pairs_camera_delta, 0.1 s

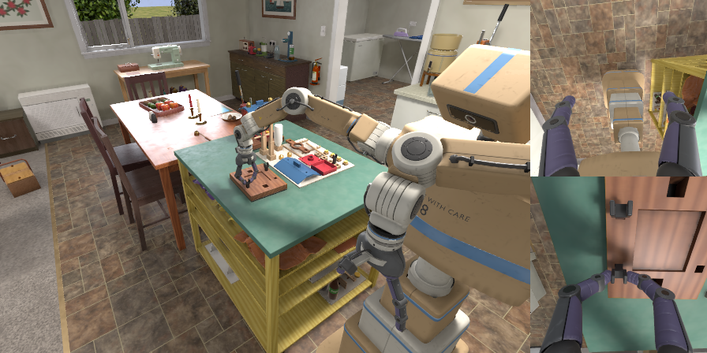R -79 20 1284, 2 85 53, 87 -28 41, 16, tips 0 -16 144, 0 16 145. L 204 232 570, 2 85 53, -53 -44 72, 126, tips 0 75 146, 0 -74 147. Base. Camera 768, -2 -85 -53

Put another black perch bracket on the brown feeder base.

R: position x=+1 y=+5 z=+4 rotation rx=+0.1 ry=+0.2 rz=-0.3 grip=-15 thumb thumb_x=+0 thumb_y=+23 thumb_z=-12 index index_x=+0 index_y=-34 index_z=-19 | L: position x=+0 y=+0 z=+0 rotation rx=-0.1 ry=+0.0 rz=+0.0
